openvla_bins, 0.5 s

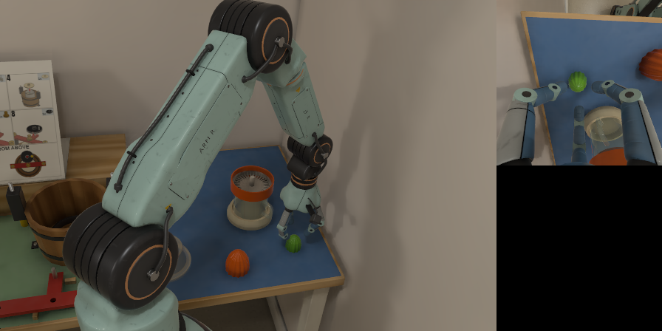R 116 156 1150, -7 80 60, -97 -20 16, 44, tips 0 -30 146, 26 15 147, -26 15 146. Base. Camera 879, 6 -79 -60

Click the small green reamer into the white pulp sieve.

129 134 132 128 128 128 95 128 124 128 131 129 128 125 129 128 128 128 128
